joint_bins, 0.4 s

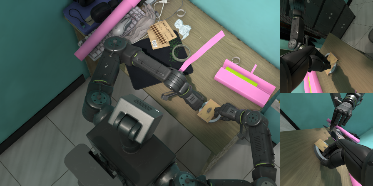R joints 62 46 -78 91 121 -58 -74, 470 -95 766, -5 27 -96, -16 95 27, 9, tips 13 27 104, 20 49 105, 6 50 106, -8 34 52, -18 34 47. L joints 67 38 -77 126 62 -63 -13, 412 6 829, 33 5 -94, 4 100 7, 0, tips 13 -36 105, 14 -45 106, 6 -37 58, -8 -35 51, -18 -33 47. Torso joints 603. Camera -138 -296 2359, 25 31 -92, 71 -70 -4

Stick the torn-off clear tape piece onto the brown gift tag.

128 128 128 128 128 128 128 0 128 128 128 128 128 128 128 128 128 128 128 128 128 128 128 120 127 125 119 115 156 70 0 128 128 128 128 128 128 128 128 128 128 128 128 128 128 128 128
